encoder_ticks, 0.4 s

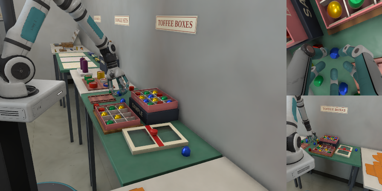R joints -52 22 117 -27 38 -59, 421 347 69, 29 -8 -95, -62 74 -25, 42, tips 0 -29 147, 27 -9 147, 17 23 147, -17 23 146, -28 -9 147. Torso joints 605. Base. Camera 631 -782 473, -6 94 -34, 100 8 3
1460,2294,3375,1746,2478,1378,42,0,-29,147,27,-9,147,17,23,147,-17,23,146,-28,-9,147,605,0,0,2048

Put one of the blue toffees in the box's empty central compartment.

1462,2299,3385,1736,2442,1354,42,0,-29,147,27,-9,147,17,23,147,-17,23,146,-28,-9,147,605,0,0,2048
